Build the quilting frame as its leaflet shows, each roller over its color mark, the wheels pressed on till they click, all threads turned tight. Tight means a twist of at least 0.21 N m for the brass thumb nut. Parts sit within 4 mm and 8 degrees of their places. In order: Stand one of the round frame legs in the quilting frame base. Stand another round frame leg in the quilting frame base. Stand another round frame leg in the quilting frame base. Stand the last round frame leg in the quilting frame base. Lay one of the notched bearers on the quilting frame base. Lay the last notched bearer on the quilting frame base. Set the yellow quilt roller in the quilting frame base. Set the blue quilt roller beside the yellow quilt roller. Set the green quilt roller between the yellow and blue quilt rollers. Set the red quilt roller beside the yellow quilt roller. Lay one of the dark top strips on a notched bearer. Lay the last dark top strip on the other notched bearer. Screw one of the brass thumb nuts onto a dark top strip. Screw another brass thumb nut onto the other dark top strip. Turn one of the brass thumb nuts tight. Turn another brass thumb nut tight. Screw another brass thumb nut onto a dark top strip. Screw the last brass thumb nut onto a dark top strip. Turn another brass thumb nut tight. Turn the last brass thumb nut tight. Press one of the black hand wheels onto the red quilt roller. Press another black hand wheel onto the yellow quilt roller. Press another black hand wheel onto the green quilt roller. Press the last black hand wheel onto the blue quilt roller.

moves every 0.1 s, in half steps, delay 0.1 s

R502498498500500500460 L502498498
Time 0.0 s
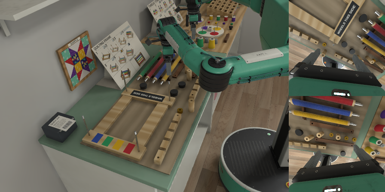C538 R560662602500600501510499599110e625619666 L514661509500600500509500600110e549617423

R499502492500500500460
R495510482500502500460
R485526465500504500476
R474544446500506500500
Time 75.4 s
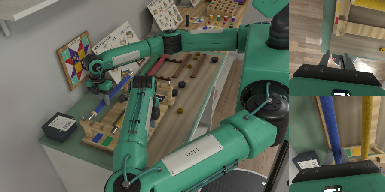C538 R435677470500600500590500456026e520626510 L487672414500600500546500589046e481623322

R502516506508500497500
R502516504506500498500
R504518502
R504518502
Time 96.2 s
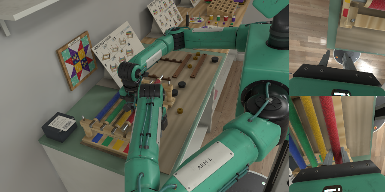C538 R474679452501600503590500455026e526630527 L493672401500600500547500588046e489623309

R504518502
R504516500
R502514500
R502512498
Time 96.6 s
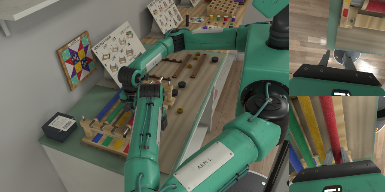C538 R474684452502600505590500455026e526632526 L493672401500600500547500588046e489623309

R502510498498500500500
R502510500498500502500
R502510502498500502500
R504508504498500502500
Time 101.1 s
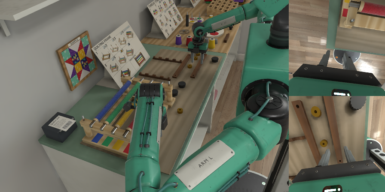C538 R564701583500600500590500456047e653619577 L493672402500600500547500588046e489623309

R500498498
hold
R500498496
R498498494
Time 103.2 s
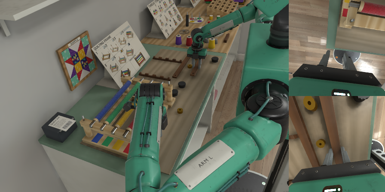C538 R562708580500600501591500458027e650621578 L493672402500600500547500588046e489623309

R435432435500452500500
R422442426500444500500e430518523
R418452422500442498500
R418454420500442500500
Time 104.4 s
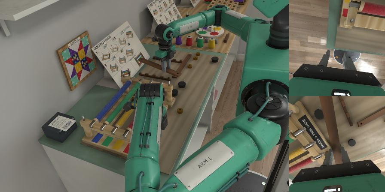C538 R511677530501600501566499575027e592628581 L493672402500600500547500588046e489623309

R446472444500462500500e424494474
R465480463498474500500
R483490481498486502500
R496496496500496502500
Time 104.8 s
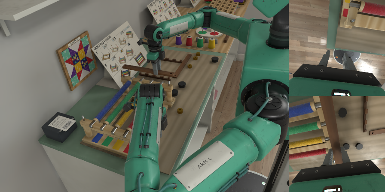C538 R500672519501600500544499590027e575626575 L493672401500600500547500588046e489623309

hold
hold
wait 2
R504498500
R506498502
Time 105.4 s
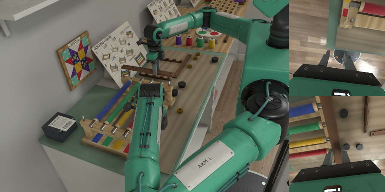C538 R500672519500600501544499590027e574626574 L493672401500600500547500588046e489623309

hold
hold
hold
R493504483
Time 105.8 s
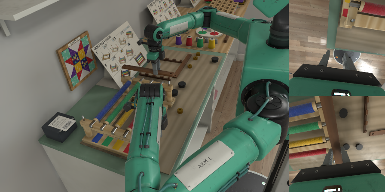C538 R500672519500600501544499590027e574626575 L493672401500600500547500588046e489623309

R483510467
R484518469
R491524483
R500522494
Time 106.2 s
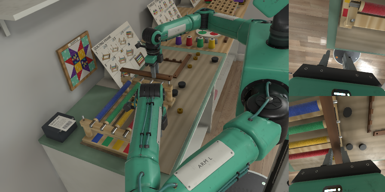C538 R497674514500600501544499590027e570627572 L493672401500600500547500588046e489623309

R504518500
R502510500
hold
hold
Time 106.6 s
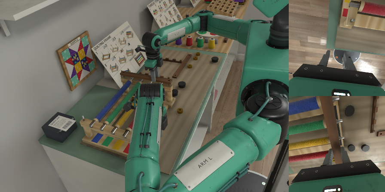C538 R497678514500600500544499590027e569630572 L493672401500600500547500588046e489623309

hold
R502502500
R502508502
R502510504
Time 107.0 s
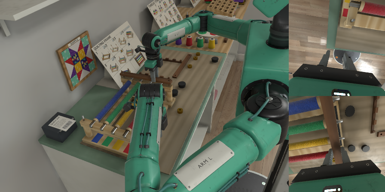C538 R497679514500600501544499590027e569630572 L493672401500600500547500588046e489623309

R500508506
R504504500
R504504494
R500502494
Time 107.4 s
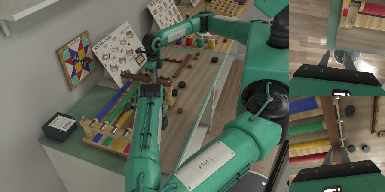C538 R497681513500600501544499590027e569630572 L493672401500600500547500588046e489623309

R496498500
R504496504
R510498505
R508500503
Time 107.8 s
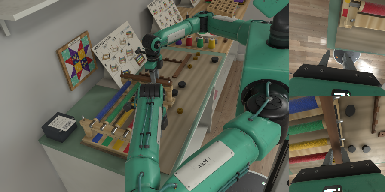C538 R497681514500600500544500590027e569631572 L493672401500600500547500588046e489623309

R502504504
R502510504
R502516504
R502512504
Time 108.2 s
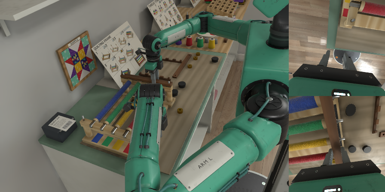C538 R497682514500600500544500590027e570631572 L493672401500600500547500588046e489623309

hold
hold
R504500504500500500519
hold
hold
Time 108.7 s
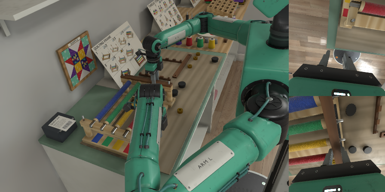C538 R497683514500600500544500590028e570632572 L493672401500600500547500588046e489623309

hold
R502490498
R502476498
R507456512500508500500
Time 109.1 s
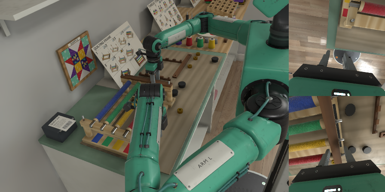C538 R497683514500600500544500590046e570632572 L493672401500600500547500588046e489623309

R521436535500522500500
R537446561500536500500
R553476588500548500500 L504498500
R562508604500556500500e599496535
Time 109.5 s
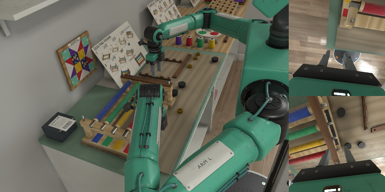C538 R501672521500600500558500582046e576627575 L493672401500600500547500588046e489623309

R562528606500558500500e600500528
R562536604502558498500e594502521
R560538602502558498500
R560538600500556500500
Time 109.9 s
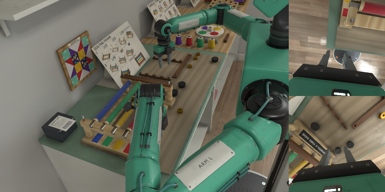C538 R514677544500600500587499550046e598627582 L493672401500600500547500588046e489623309

R560538600500556500500
R560540600502558500500
R560544600502558500500
R555548594502558500500
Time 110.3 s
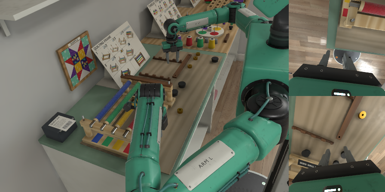C538 R526686566501600500600499508046e617627584 L493672401500600500547500588046e489623309

R548552583502556500500
R537550559500552502500
R520542531500542502500
R509526509502528500500
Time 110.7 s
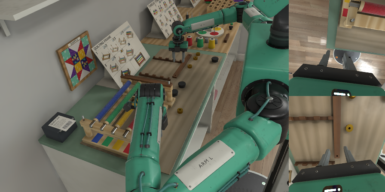C538 R536698584501600500594499466046e628628583 L493672402500600500547500588046e489623309

hold
R500498498
R502496498500500500500
hold
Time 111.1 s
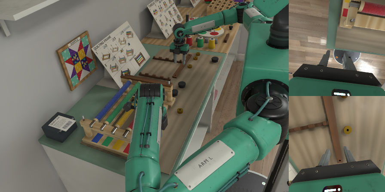C538 R537701586501600501589500455046e628628583 L493672401500600500547500588046e489623309

R500504498 L499498492
R500518494 L492498479
R499534492 L482500453
R500544494 L470500426
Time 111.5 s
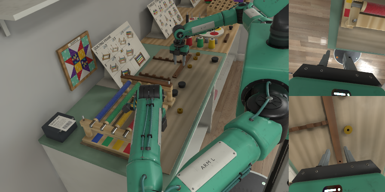C538 R537704586501600500589499454046e628629583 L492672399500600500547500588046e490623307

R502544496e486506501 L465498408500502500500
R502534496 L463498405
R500520498500500502460 L468500416
R502508500500500500460 L478500444
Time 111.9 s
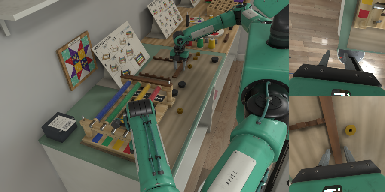C538 R537713585501600500589500454045e626630583 L484672379500600500548500588046e505622291

R502490500500500500464 L488498471
R500472500
R500440498500496500500
R498404494500488500500 L504500498500502502500
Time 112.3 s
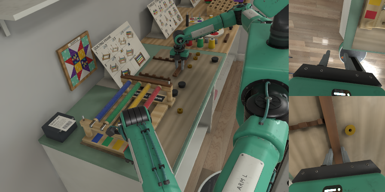C538 R537710585501600500589499455027e626630583 L482672374500600500548500588046e512621286

R492382481500480500500
R483376463500474500500 L502498498500500500500
R469388440500468500500 L500498498
R455410415500468498500
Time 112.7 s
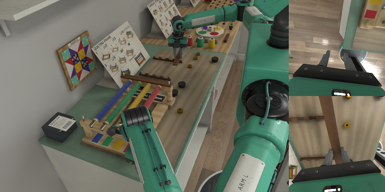C538 R534685579500600500595500470027e627626583 L482672374500600500549500587046e512621286

R446438398500468498500e426492506
R439462386500468500500
R437478382500468500500
R439488380498470500500
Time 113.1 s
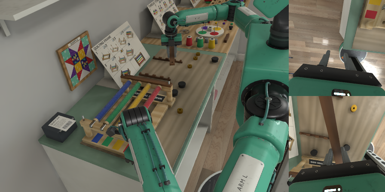C538 R522673557501600501600499494027e613624584 L482672373500600500549500587046e512622286

R439490378498470500500
R439488380500468500500
R437488380500468502500
R437490380498470500500e385498461
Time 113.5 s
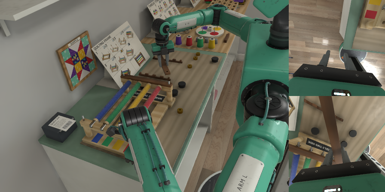C538 R508671531501600501598499518027e589626580 L482672374500600500549500587046e512621286

R439490382498470500500
R439488382500468502500
R439490380500468502500
R439490380498468500500
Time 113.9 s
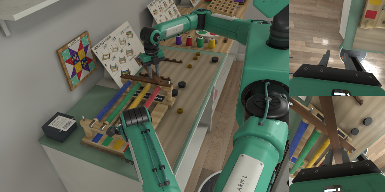C538 R494669505501600501591499541027e564626569 L482672373500600500549500587046e512621286

R439490382498470500500
R439488382500470502500
R441488384500468502500
R441488382498468502500
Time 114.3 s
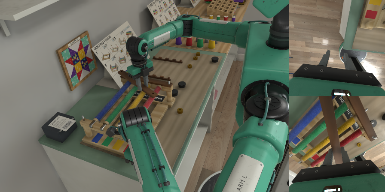C538 R481667478501600501579498561027e542625551 L482672373500600500549500587046e512621286

R439492382498470502500
R439494384500470502500
R441500388500468502500
R444508396498468502500
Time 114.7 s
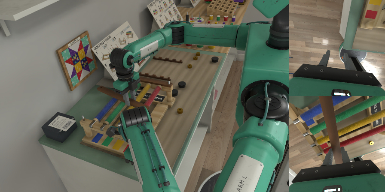C538 R467666452501600501562498578027e526623527 L482672373500600500549500587046e512621286

R456518419498472502500
R477526456500478502500
R491524485500486502500
R498512500498494502500
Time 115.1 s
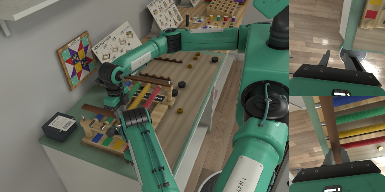C538 R459671436501600501546498589027e519623508 L482672373500600500549500587046e512621286

hold
hold
hold
R493502485502500502500
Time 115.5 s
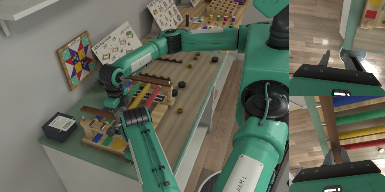C538 R459672436501600500544499590027e519624507 L482672373500600500549500587046e512621286

R484510469
R486518471500502502500
R493522485500502502500
R498522496
